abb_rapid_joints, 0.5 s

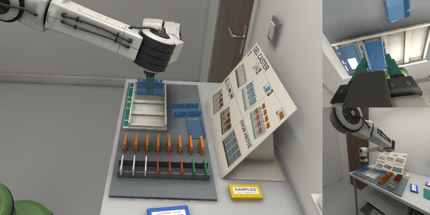R joints 13 73 -102 96 -109 85 -93, 674 260 73, 0 -8 -100, -1 -100 8, 56. Torso joints 557. Base. Camera 686 -802 707, 3 82 -57, 100 0 5
MoveAbsJ [13.2,73.1,-102.1,96.2,-108.6,85.2,-93.1], vmax, fine, tool0;
g_MoveTo 55.6;
Set_torso [557.3];
Set_base [0.0,0.0,0.0];

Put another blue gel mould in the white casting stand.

MoveAbsJ [12.7,71.5,-103.4,94.3,-110.0,83.3,-93.3], vmax, fine, tool0;
g_MoveTo 49.6;
Set_base [0.0,0.1,0.0];
